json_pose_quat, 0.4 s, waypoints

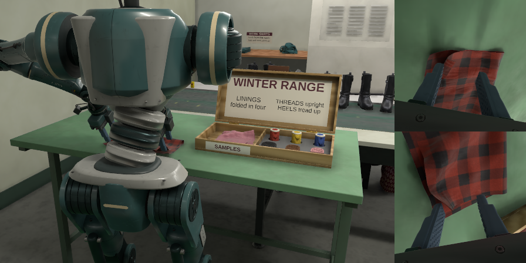R 327 12 41, 46 -7 -89, 88 -13 47, 45. L 372 251 42, 45 -9 -89, 88 -15 46, 46. Base. Camera -872 -355 493, 93 19 -31, 20 -98 0
{"right": {"position": [0.327, 0.012, 0.041], "rotation": [0.181, 0.734, 0.636, 0.156], "gripper": 0.045}, "left": {"position": [0.372, 0.251, 0.042], "rotation": [0.185, 0.743, 0.626, 0.148], "gripper": 0.046}, "base": [0.000, 0.000, 0.000]}

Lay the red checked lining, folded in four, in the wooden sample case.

{"right": {"position": [0.316, 0.008, 0.084], "rotation": [0.131, 0.783, 0.597, 0.117]}, "left": {"position": [0.375, 0.255, 0.084], "rotation": [0.145, 0.786, 0.594, 0.094]}}
